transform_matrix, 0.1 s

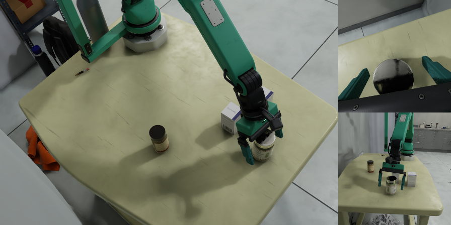R 616 -144 751, 38 -9 -92, -10 -99 6, 110. Camera 822 -591 1652, -45 34 -83, 73 67 -12
matrix: 0.921 -0.098 0.378 0.616 -0.069 -0.994 -0.088 -0.144 0.384 0.055 -0.922 0.751; gripper: 0.110

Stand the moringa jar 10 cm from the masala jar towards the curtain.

gripper: 0.070
